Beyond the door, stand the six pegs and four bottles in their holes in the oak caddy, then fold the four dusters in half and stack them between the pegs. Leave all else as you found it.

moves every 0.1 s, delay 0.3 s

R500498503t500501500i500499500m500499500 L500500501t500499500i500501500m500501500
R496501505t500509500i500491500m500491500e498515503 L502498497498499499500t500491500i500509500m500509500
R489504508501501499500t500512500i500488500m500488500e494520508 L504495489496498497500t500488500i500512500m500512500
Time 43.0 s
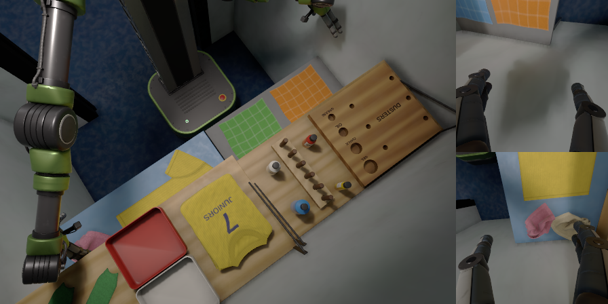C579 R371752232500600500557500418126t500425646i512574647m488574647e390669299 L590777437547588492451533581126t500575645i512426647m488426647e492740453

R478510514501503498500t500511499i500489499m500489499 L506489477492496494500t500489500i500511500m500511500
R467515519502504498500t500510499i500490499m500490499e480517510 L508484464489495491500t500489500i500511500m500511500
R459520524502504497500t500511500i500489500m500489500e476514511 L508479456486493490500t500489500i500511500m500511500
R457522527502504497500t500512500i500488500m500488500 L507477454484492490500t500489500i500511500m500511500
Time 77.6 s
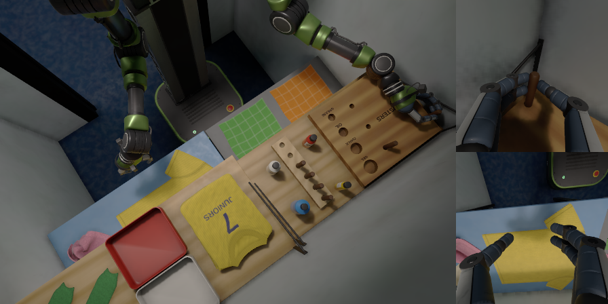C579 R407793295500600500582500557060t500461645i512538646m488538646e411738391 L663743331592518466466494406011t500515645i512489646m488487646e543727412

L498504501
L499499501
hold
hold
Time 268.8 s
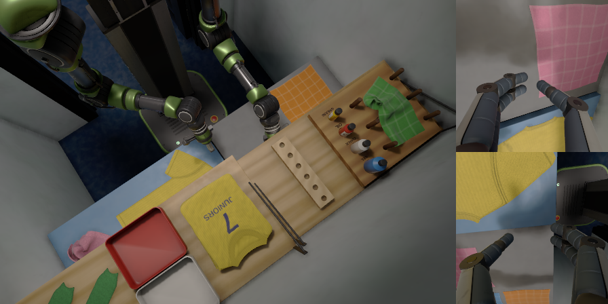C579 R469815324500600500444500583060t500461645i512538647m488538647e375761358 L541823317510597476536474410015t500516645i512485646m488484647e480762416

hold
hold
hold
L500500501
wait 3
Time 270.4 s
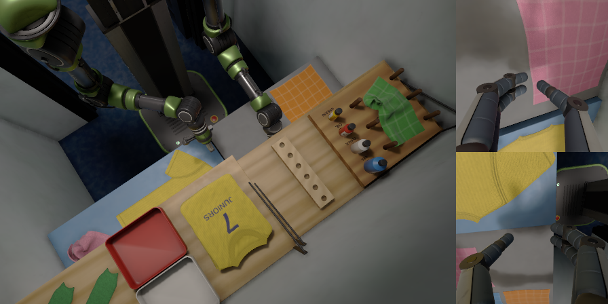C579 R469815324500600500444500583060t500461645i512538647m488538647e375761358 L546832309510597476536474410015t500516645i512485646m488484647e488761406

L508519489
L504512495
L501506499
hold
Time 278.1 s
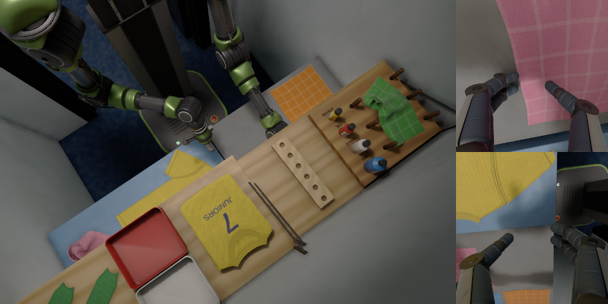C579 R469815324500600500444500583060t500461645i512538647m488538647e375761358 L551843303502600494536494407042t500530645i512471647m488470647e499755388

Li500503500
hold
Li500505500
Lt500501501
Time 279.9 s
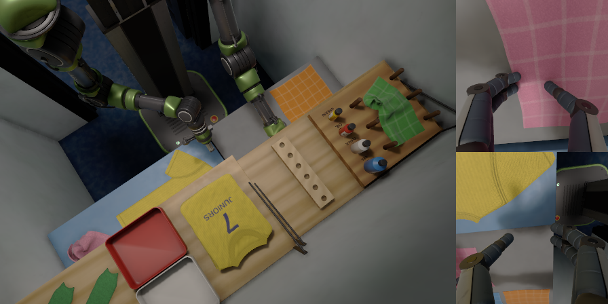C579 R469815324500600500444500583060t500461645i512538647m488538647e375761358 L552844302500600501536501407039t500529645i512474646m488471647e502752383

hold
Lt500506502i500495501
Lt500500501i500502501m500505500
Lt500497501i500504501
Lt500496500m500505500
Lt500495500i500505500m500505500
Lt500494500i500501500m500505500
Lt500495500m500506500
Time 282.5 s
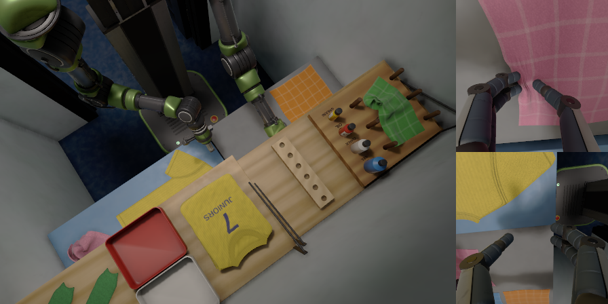C579 R469815324500600500444500583060t500461645i512538647m488538647e375761358 L552844301500600500536500407016t500508647i512474647m488477647e502752383

Lt500485492i500512497m500511497
hold
Lt500494497
Lm500506499
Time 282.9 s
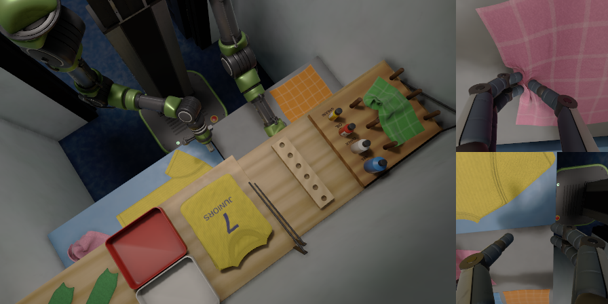C579 R469815324500600500444500583060t500461645i512538647m488538647e375761358 L552844302500600501536501407000t500498642i512479645m488483645e502752383

L499502500
hold
Lm500506498
hold
hold
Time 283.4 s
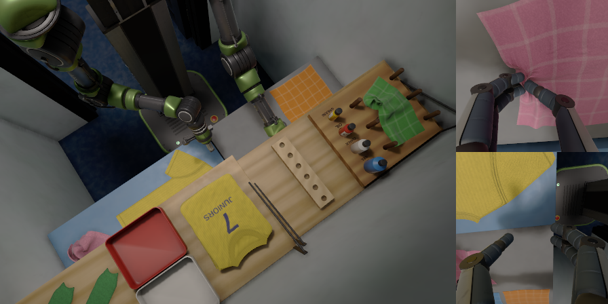C579 R469815324500600500444500583060t500461645i512538647m488538647e375761358 L552844302500600501536501407000t500496642i512480645m488483645e502752383

hold
Li500507499
hold
hold
L499503500
hold
L499502500
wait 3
L496499504498500500500
L493495509497500499500
L488494517496501499500t500495497
L483493525i500505499m500507499
L479495530t500494498
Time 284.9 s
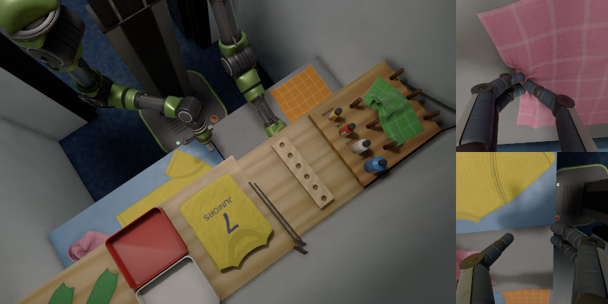C579 R469815324500600500444500583060t500461645i512538647m488538647e375761358 L551844302500600501536501407000t500496642i512482645m488484645e501753385

L478497531
L478499531t500493497i500504499m500507498
L479500531i500505498m500508497
L479500531i500506498
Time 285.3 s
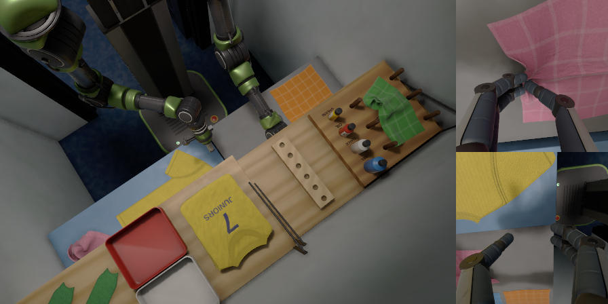C579 R469815324500600500444500583060t500461645i512538647m488538647e375761358 L546842310501600498535498406000t500496642i512484645m488484646e493759397

L479500531
L478500531
L478500531
L478500531
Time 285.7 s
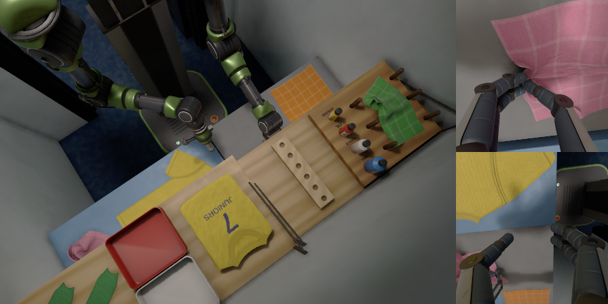C579 R469815324500600500444500583060t500461645i512538647m488538647e375761358 L539842320501600498535498406000t500495642i512484645m488484646e486761408

L479500531
L479500531
L479500531
L478500531
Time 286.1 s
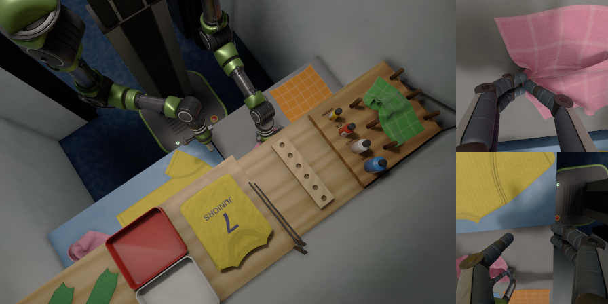C579 R469815324500600500444500583060t500461645i512538647m488538647e375761358 L532842330501600498535498406000t500495642i512484645m488484646e479762418

L478500531
L478500531
L479500530
L482500526
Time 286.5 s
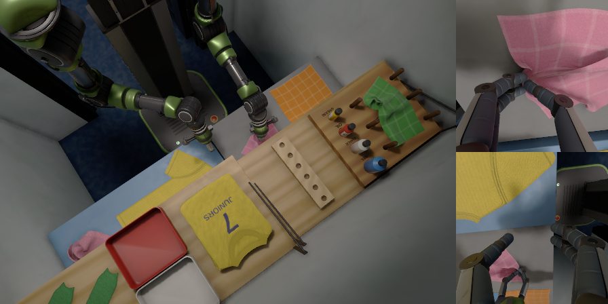C579 R469815324500600500444500583060t500461645i512538647m488538647e375761358 L525843340501600498535498406000t500495642i512484645m488484646e473761428

L486500521
L491499513
hold
hold
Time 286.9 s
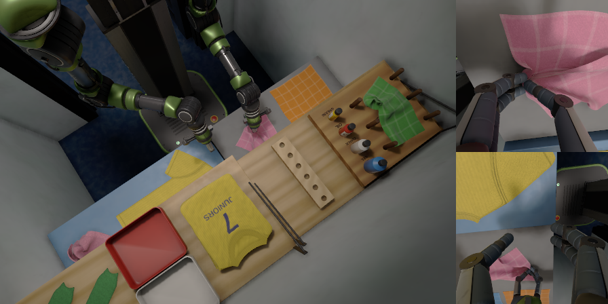C579 R469815324500600500444500583060t500461645i512538647m488538647e375761358 L519843349501600498535498406000t500495642i512484645m488484646e467760436

hold
hold
hold
hold
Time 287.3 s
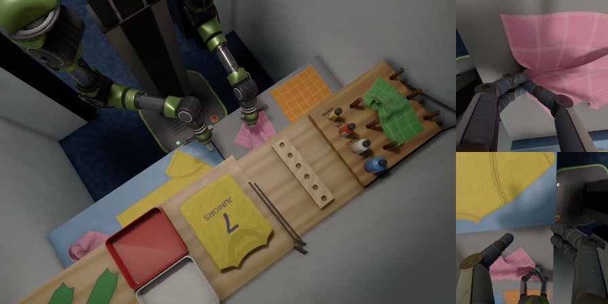C579 R469815324500600500444500583060t500461645i512538647m488538647e375761358 L517843351500600498535498406000t500495642i512484645m488484646e466759438

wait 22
Rt500507500i500493500m500493500 Lt500496497i500505498m500507497
Rt500512500i500488500m500488500 Lt500507501i500500499m500502499
Rt500512500i500488500m500488500 Lt500521503i500494501m500494500
Rt500506499i500495499m500495499 Lt500527504i500490502m500490501
Rt500501500i500498500m500498500 Lt500524502
Rt500506499i500495499m500494499 Lt500513501
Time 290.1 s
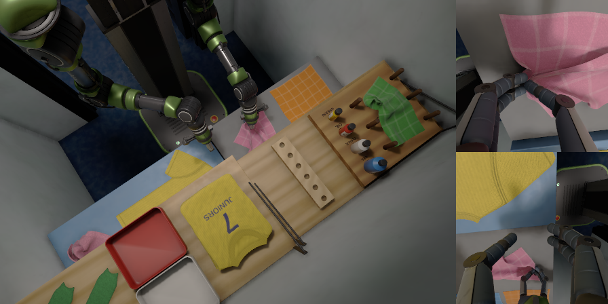C579 R469815324500600500444500583041t500471646i512528647m488528647e375761358 L517843351500600498535498406002t500503643i512484645m488484645e467759438

Rt500501500i500499500m500498500
Rt500506499i500495499m500495499
Rt500498500i500501500m500501500 Lt500501500
hold
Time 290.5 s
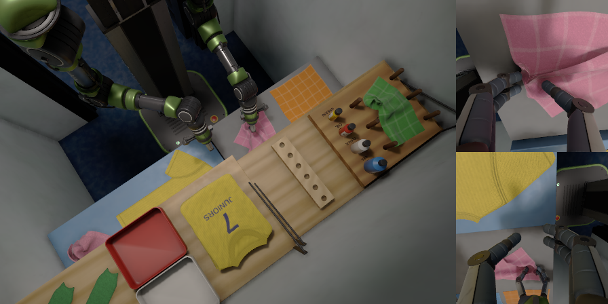C579 R469815324500600500444500583032t500475645i512524646m488524646e375761358 L517843351500600498535498406033t500525646i512475647m488475647e467759438

Rt500497501
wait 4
L500496501
R502500501 L501492501
R507501502500498500500 L502487501
R516503503500496500500 L503484501500499500500
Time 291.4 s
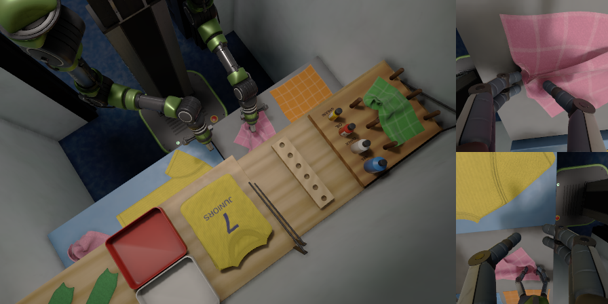C579 R469815324500600500444500583034t500474646i512525646m488524646e375761358 L517843351500600498535498406034t500526646i512475647m488475647e466759438

R525506505500494500500 L504484502
R533508506500493500500 L506485503500498500500
R537509507500492500500 L507488504500498500500
R538509507500492500500 L509490505500497500500
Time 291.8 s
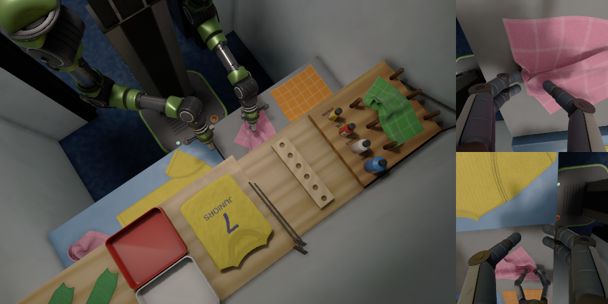C579 R472816325500600500442500581034t500474646i512525646m488524646e378762357 L518838351500600498536498407034t500526646i512475647m488475647e466759438

R538509508500492499500 L511492506500496500500
R538509508500491499500 L513494507501495500500
R538510507500491499500 L515496508501495500500
R537511506500491500500 L516497509501494500500
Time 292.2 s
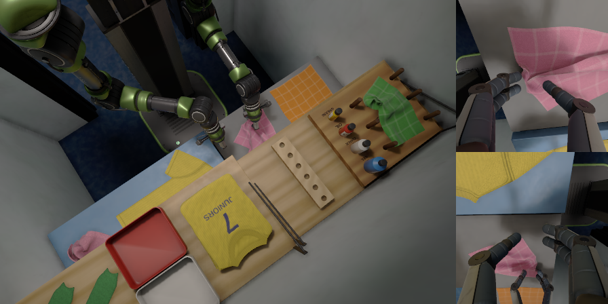C579 R484819327499600500435500576034t500474646i512525646m488524646e389762355 L520835353500600498538498408034t500526646i512475647m488475647e464759438

R535515506500491500500 L516498509501494500500
R533518506500491499500 L516498509501494500500
R531521505500490499500 L516498509501494500500
R529521504500491499500 L515498509501494500500
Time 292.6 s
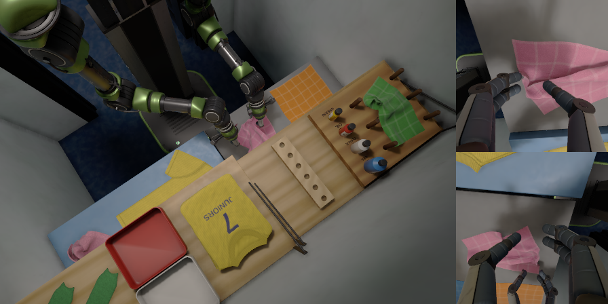C579 R496823329499600500428500569034t500474646i512525646m488524646e400761354 L525833355500600499544499410034t500526646i512475647m488475647e464759436

R524519503500492499500 L512498508
R517514502500494499500 L509499506500497500500
L504499503500498500500
R503502501
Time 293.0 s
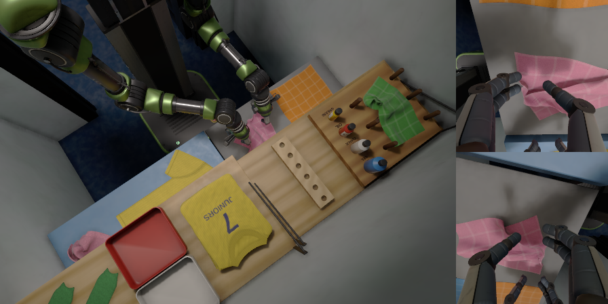C579 R507830331500600500421500561034t500474646i512525646m488524646e410760352 L531833358500600500550500413034t500526646i512475647m488475647e463759434

hold
hold
hold
hold
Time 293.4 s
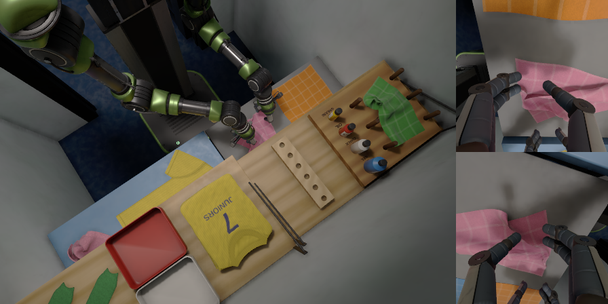C579 R510833331500600500418500558034t500474646i512525646m488524646e412759352 L533833359500600500552500414034t500526646i512475647m488475647e463759434

hold
R499499500
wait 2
R499503500 L499503501
R499507500 L499507501
R498512501 L499512502
R498516501 L499516502
R497519502 L499519502500500499500
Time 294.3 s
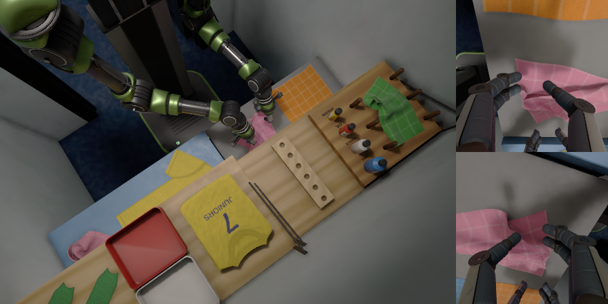C579 R510834331500600500418500558034t500474646i512525646m488524646e412759352 L533834359500600500552500414034t500526646i512475647m488475647e463760434

R497520501 L499520502
R498517501500500500500 L499517502
R499513501 L499513502
R499508501 L499507501500501500500
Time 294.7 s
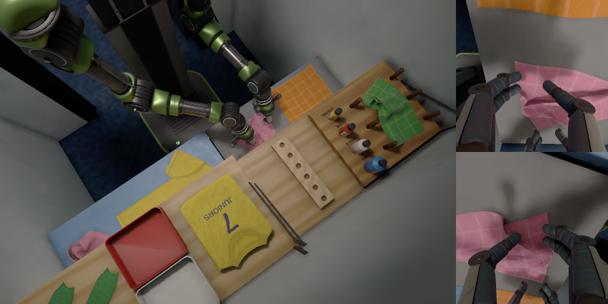C579 R510840331500600500418500558034t500474646i512525646m488524646e413759352 L532840360500600500552500414034t500526646i512475647m488475647e464760433

hold
L499500500
hold
hold
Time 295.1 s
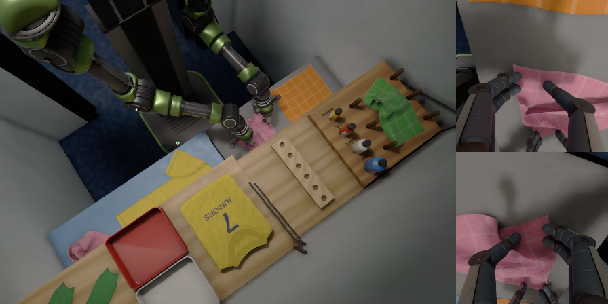C579 R510843332500600500418500558034t500474646i512525646m488524646e414758352 L532843360500600500551500414034t500526646i512475647m488475647e465760432

R499500500 L499500501
R499502500 L499502500
R499503500 L499503500
R499504500 L499504500
R499504501 L499504501
R499505501 Lm500501500
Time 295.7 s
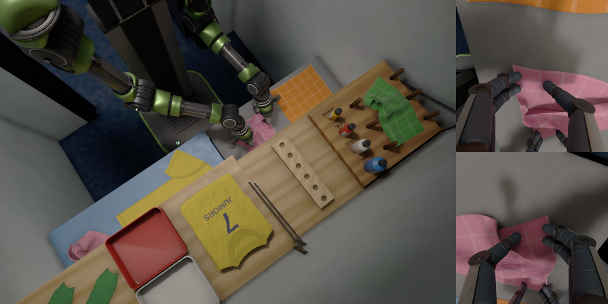C579 R510844331500600500418500558034t500474646i512525646m488524646e415758352 L532844360500600500551500414034t500526646i512475647m488475647e465760432

hold
R499504501 L499503500
R498503501m500501501
Ri500499501
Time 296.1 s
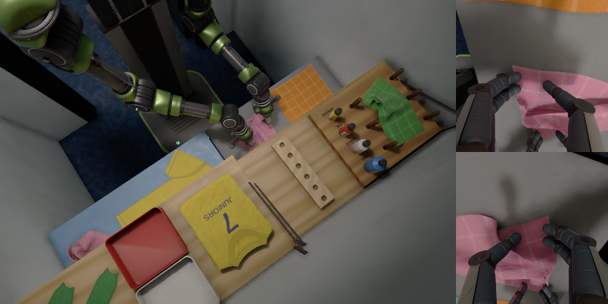C579 R510844331500600500418501558034t500474645i512525646m488525646e415758352 L532844360500600500551500414034t500526646i512475646m488475646e465760432

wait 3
R499503500t500505500i500495500m500496500 Lt500495500i500504501m500504501
Rm500495500
Rt500505500i500495500 Lt500494500i500505500m500505500
R499503500t500506500i500499500m500495500 L499503500t500494500i500506500m500506500
Rt500506500m500495500 Lt500494500i500506500
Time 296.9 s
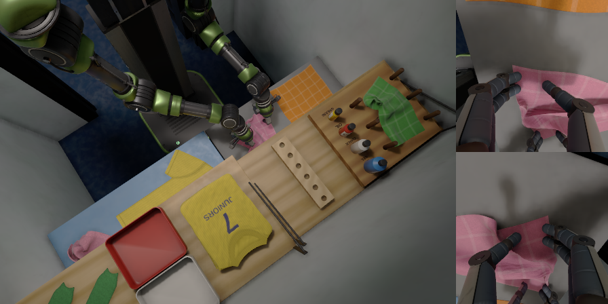C579 R510844332500600500418500558031t500475646i512524647m488522647e415758352 L532844360500600500551500414030t500523646i512476647m488475647e465760432

Rt500501499m500495500 Lt500494500i500501500m500501500
R498503501m500495500 L500503499t500494499
Rm500495500 Lt500494499i500501499
Ri500499500m500495500 Lt500495500
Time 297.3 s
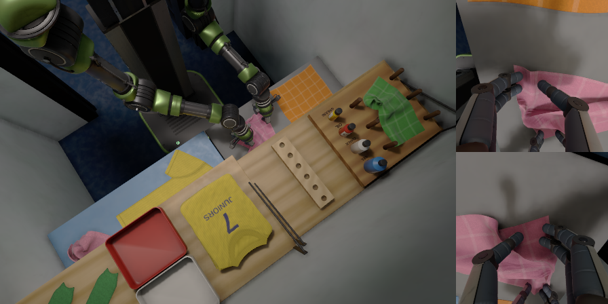C579 R510844331500600500418501558027t500478646i512525647m488517647e415758352 L532844360500600501551501414022t500516646i512477647m488477647e465760432

Rm500495500 Lt500496500
Ri500499500m500499500 Lt500496500i500501500m500501500
Rt500505499i500496499m500495498 Lt500495500
R500503500500500500500t500510497i500492498m500492497 Lt500495500m500501500
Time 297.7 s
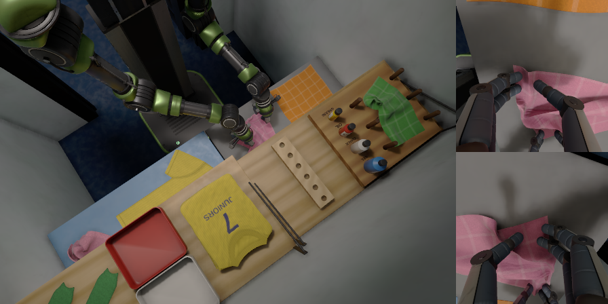C579 R509844332500600500418500558024t500477645i512523647m488514647e415758352 L532844360500600500551500414017t500510646i512477647m488475647e465760432

Rt500512496i500490497m500489496 Lt500495500
Rt500509497i500489498 Lt500496498i500503499m500504499
R500501499t500506498i500490498m500494498 L498504502t500492496i500508498m500508498
L498504502t500488494i500511497m500512497
R500499500500500500500t500496504i500504502m500502503 L500499499t500490494i500510497m500511497
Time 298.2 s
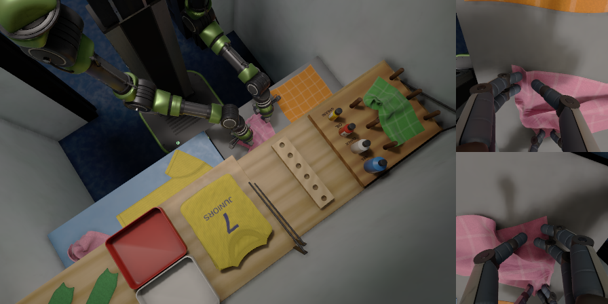C579 R509844332500600500418499558008t500488642i512519645m488506644e415758352 L533844360500600500551500414014t500506646i512476647m488475647e465760432

Rm500503504 Lt500494497
Rt500498503m500501503 Lt500495498i500507499m500507499
Rt500501502m500498502 Lm500506499
Rt500502501m500496501 L499499501i500507498
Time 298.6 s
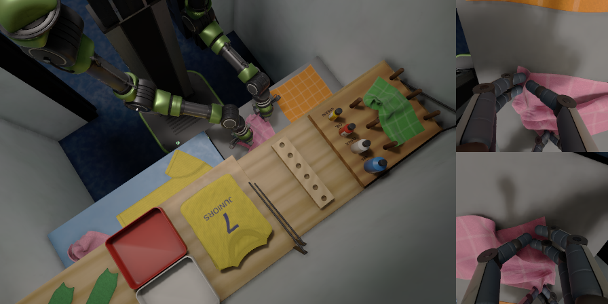C579 R510844332500600500418500558003t500489643i512514645m488504645e415758352 L532844360500600500551500414000t500498642i512483645m488482645e465760432

R498501501t500498501i500496501m500501501 Lt500493497i500508498m500507498
R499500501t500486500i500503500m500521499
R500498500501500501500t500474499i500512500m500533497
R500495500t500473499i500516500m500536497
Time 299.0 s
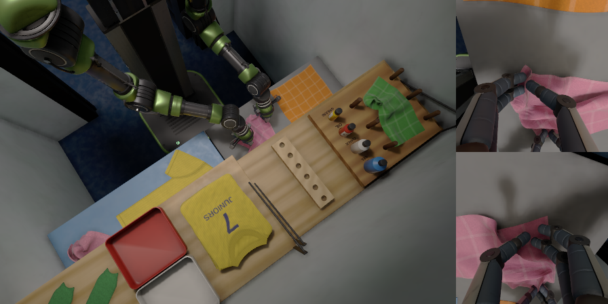C579 R510844332500600500418499558005t500489645i512519646m488504647e415758352 L533844360500600500551500414000t500499642i512483646m488483645e465760432

R501492499501500502500t500479498i500512500m500516499 Li500509497
R501493499t500495500i500504500m500501501 Lt500493496m500507498
R502495499t500505501
R501498499t500508501m500495501
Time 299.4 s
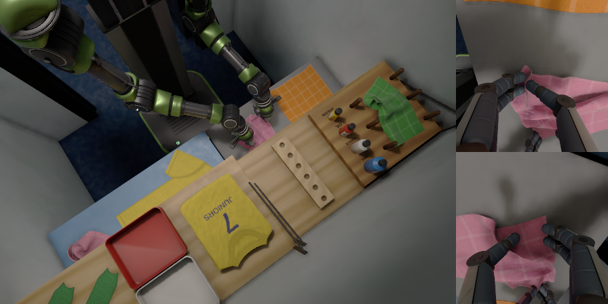C579 R510843332499600501418498557051t500464645i512529647m488535645e415758352 L533844360500600500551500414000t500498643i512483646m488483645e465760432

R501499499t500506501
hold
hold
hold
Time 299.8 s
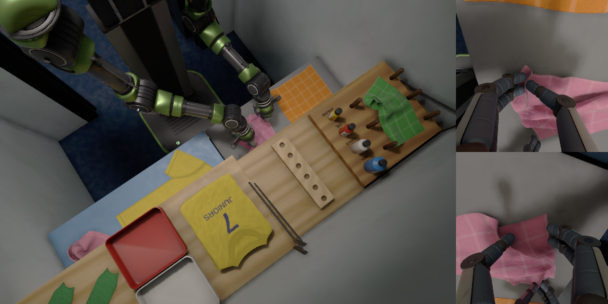C579 R510842331497600501418497557049t500466645i512531647m488532646e416758352 L533844360500600500551500414000t500498643i512483646m488483646e465760432

hold
R499501500
R499504500
R499505500
R499505501
hold
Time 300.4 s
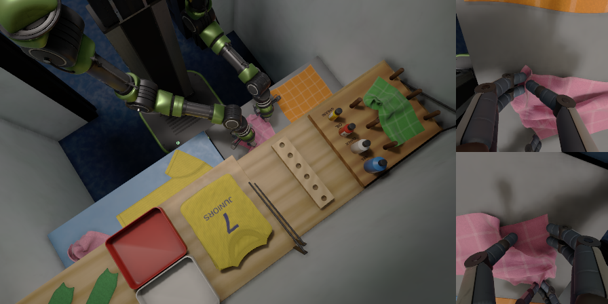C579 R511842331497600501418497557046t500468646i512531647m488531646e417758351 L533844360500600500551500414000t500498643i512483646m488483646e465760432

hold
R499500500
hold
hold
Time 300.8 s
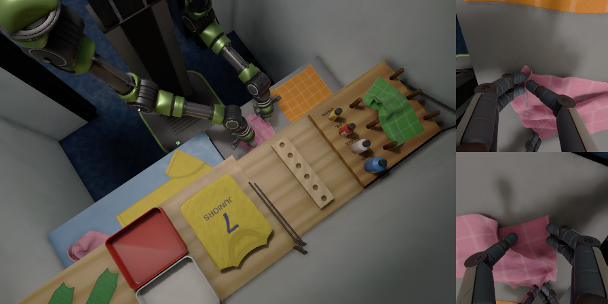C579 R511844331497600501418497558046t500468646i512531647m488531646e417757351 L533844360500600500551500414000t500498643i512483646m488483646e465760432

hold
R499502500
R499503501
R499505501
hold
R498504501t500499500
R498503501
hold
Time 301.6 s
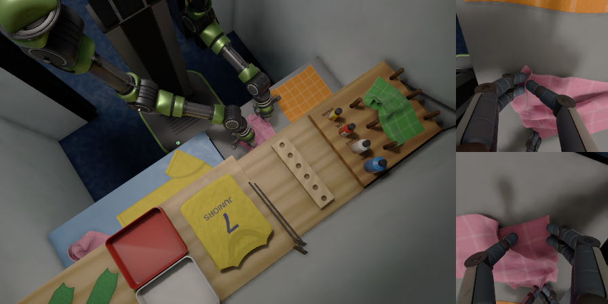C579 R511844331498600501418498558045t500469645i512531647m488531646e417757351 L533844360500600500551500414000t500498643i512483646m488483646e465760432

hold
R498503501t500498501
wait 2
Rt500503501i500495500m500496501
Rt500504501
Rt500504500i500495500m500495500
Rt500505500i500495500m500494500
Rt500501500i500495500m500494500
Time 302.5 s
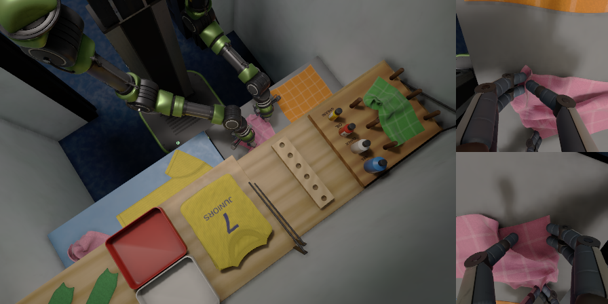C579 R511844331498600501418498558043t500470645i512529647m488529647e417757351 L533844360500600500551500414000t500498643i512483646m488483646e465760432

Ri500495500m500494500
Ri500495500m500494500
R497504502i500495500m500494500
Rt500501500i500495500m500494500
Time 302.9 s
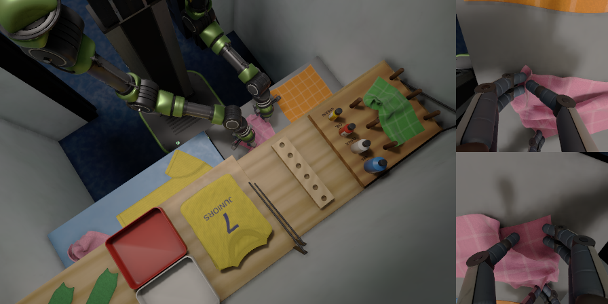C579 R511844331499600501418498558036t500471646i512523647m488523647e417757351 L533844360500600500551500414000t500498643i512483646m488483646e465760432

Ri500495500m500493499
Rt500501500i500494500m500497499
R498503501t500501500i500494500m500498499
Ri500494500
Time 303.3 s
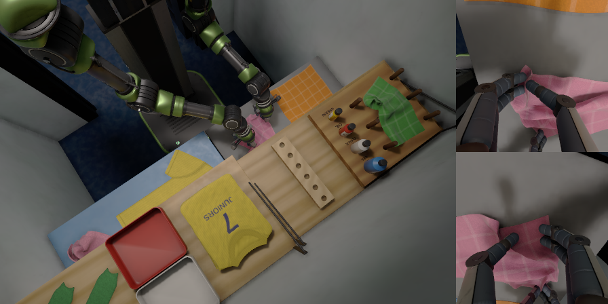C579 R511844331498600501418498558032t500470645i512518647m488520648e417757351 L533844360500600500551500414000t500498643i512483646m488483646e465760432

Ri500494499
Ri500497499m500499500
Rt500507499i500494498m500495499
Rt500512497i500492496m500491497
Rt500514496i500491496m500490496
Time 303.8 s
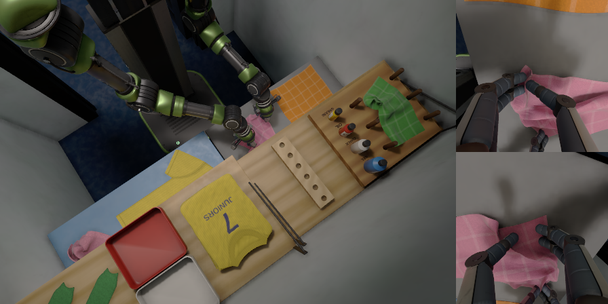C579 R511844331498600501418498558029t500469645i512513647m488518647e417757351 L533844360500600500551500414000t500498643i512483646m488483646e465760432

R497503502t500512497i500493497m500492497
Rt500508498i500495499m500495499
R498502501i500496500m500496500
R498503501t500504500i500496500m500497500
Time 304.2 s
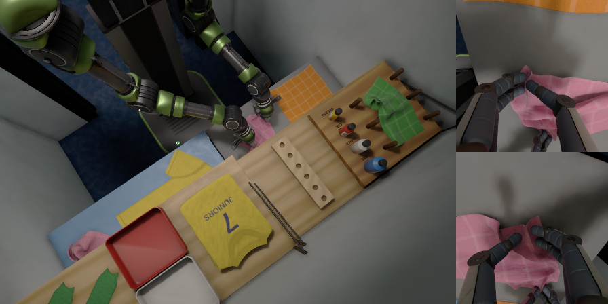C579 R511844331498600501418498557010t500480643i512504643m488509644e418757351 L533844360500600500551500414000t500498643i512483646m488483646e465760432

Rt500505499i500496499m500496499
Ri500496499
Rt500506499i500496499m500496500
hold
